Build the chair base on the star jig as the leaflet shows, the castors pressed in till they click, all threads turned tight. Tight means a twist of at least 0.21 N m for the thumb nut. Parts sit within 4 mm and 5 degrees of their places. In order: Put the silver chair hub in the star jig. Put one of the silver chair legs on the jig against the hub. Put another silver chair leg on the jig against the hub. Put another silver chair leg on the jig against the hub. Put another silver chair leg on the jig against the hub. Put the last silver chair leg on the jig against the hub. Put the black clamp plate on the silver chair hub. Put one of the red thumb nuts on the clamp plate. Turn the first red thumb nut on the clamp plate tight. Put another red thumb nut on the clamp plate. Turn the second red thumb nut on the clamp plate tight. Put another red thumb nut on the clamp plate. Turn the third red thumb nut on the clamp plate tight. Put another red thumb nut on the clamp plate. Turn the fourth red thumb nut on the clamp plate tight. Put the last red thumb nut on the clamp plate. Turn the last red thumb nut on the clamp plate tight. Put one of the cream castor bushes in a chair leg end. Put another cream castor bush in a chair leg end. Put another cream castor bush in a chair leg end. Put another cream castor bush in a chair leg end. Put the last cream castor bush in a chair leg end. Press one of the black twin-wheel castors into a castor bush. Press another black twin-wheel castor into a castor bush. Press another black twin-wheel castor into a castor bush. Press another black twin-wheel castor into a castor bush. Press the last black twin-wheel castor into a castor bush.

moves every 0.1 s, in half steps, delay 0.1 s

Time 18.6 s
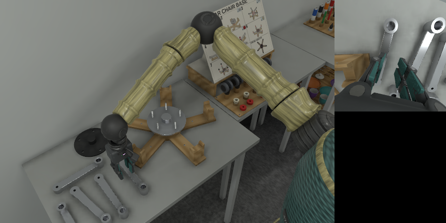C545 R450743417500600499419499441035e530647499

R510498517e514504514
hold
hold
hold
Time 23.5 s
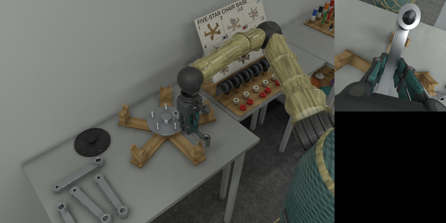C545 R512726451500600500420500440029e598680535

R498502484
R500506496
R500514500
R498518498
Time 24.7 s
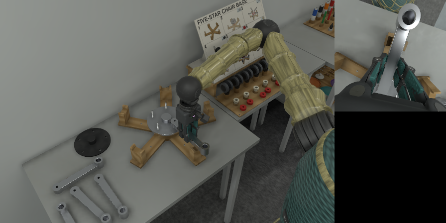C545 R511734448501600499420500440029e595678535

R502518498
R500512498
hold
R500500500
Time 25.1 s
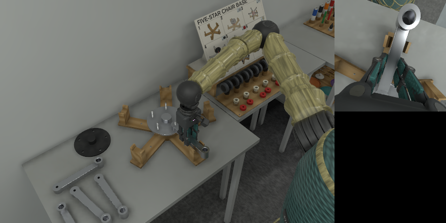C545 R511738448500600499420500440029e595678535

hold
hold
R500500498500500500515
hold
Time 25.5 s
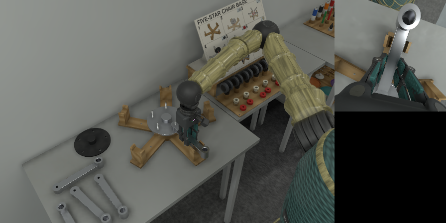C545 R511738448500600499420500440029e595679535

hold
hold
hold
hold
R500476498
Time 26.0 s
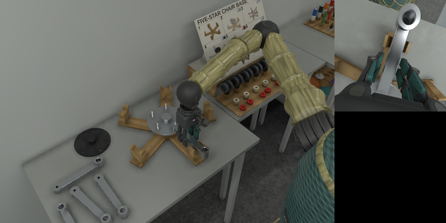C545 R511738448500600499420500440044e595679535

R498452498
R487434490
R468432480
R438454464e427416473
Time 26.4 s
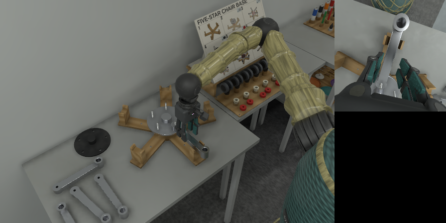C545 R509727447500600499420499440044e594675534

R411480449e400404460
R398496442e387406448
R396498439e388420442
R396500439500500502500e393430437
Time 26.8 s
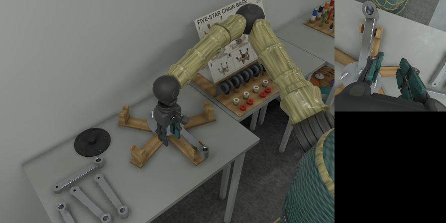C545 R490723436501600500420501440044e574655526

R394500441e397444433
R394500439e399458432
R394500439e402466428
R394500439e408474427
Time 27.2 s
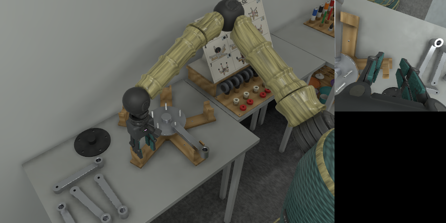C545 R467723423501600500420501440044e550642511

R394500441e412484425
R398506446500502502500e418492428
R402512446e422500428
R419532454e433512440
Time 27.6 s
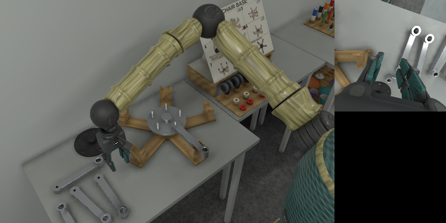C545 R444724411501600500420501441044e530638494

R436554464e443522453
R458566479e457530471
R477570489
R490560497
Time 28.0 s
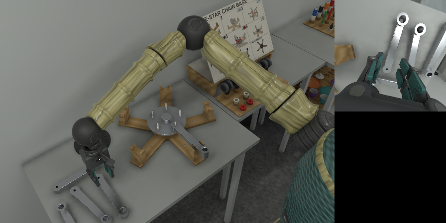C545 R432735404501600500420501441044e517642483

R498544500
R500524502
R502510502
hold
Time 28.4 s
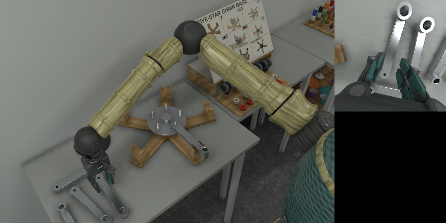C545 R431743404501600500420500441044e514645481

hold
R502516500500498502500
R504534500e496518504
R504542500500498500500e492524503
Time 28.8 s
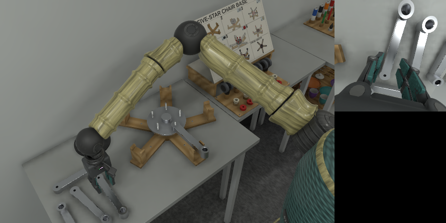C545 R432746404500600500420500440044e514646482

R502540500
R502534500
R502530498
R500516498
